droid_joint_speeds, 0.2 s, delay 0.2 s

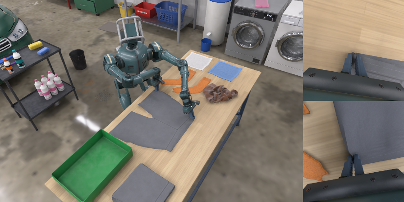R joints 93 -9 -100 104 -90 79 -96, 259 116 14, 1 0 -100, 49 -87 0, 7. L joints 92 20 -109 52 80 -65 67, 690 226 18, 38 19 -90, 48 -88 1, 11. Torso joints 290. Base. Camera 1655 -502 1350, -67 27 -69, 41 91 -4

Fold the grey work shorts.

[0.02, 0.01, 0.03, 0.00, 0.03, 0.02, -0.01, 0.93, 0.01, 0.00, 0.00, 0.01, 0.00, -0.01, 0.00, 0.95, 0.000, 0.000, 0.000, 0.00]
